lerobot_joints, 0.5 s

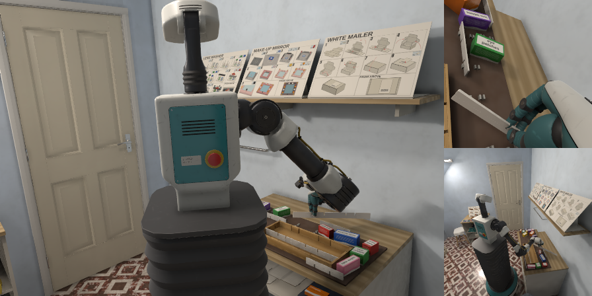R joints -7 44 90 38 -46 7, 414 -494 98, 0 -2 -100, 100 -9 0, 0, tips 15 39 125, 24 52 126, 6 53 126, -10 43 56, -22 42 51. Torso joints 460. Base. Camera -870 -6 699, 98 -7 -21, -8 -99 -6
{"j1.pos": -7.1, "j2.pos": 43.5, "j3.pos": 89.6, "j4.pos": 38.3, "j5.pos": -45.7, "j6.pos": 6.8, "grip.pos": 0, "thumb_x.pos": 14.9, "thumb_y.pos": 39.1, "thumb_z.pos": 124.6, "index_x.pos": 24.4, "index_y.pos": 52.1, "index_z.pos": 125.6, "middle_x.pos": 5.7, "middle_y.pos": 53.2, "middle_z.pos": 125.6, "ring_x.pos": -10.4, "ring_y.pos": 42.9, "ring_z.pos": 55.8, "little_x.pos": -22.0, "little_y.pos": 41.6, "little_z.pos": 50.9, "t1.pos": 460.1, "forward.pos": 0.0, "left.pos": 0.0, "turn_left.pos": 0.0}

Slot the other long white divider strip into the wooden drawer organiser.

{"j1.pos": -10.4, "j2.pos": 52.2, "j3.pos": 89.0, "j4.pos": 67.9, "j5.pos": -44.4, "j6.pos": -27.9, "grip.pos": 0, "thumb_x.pos": 16.0, "thumb_y.pos": 49.3, "thumb_z.pos": 121.2, "index_x.pos": 22.5, "index_y.pos": 46.7, "index_z.pos": 123.6, "middle_x.pos": 5.9, "middle_y.pos": 48.2, "middle_z.pos": 122.7, "ring_x.pos": -10.2, "ring_y.pos": 42.5, "ring_z.pos": 56.1, "little_x.pos": -21.5, "little_y.pos": 41.2, "little_z.pos": 50.9, "t1.pos": 460.1, "forward.pos": 0.1, "left.pos": -0.1, "turn_left.pos": 0.0}
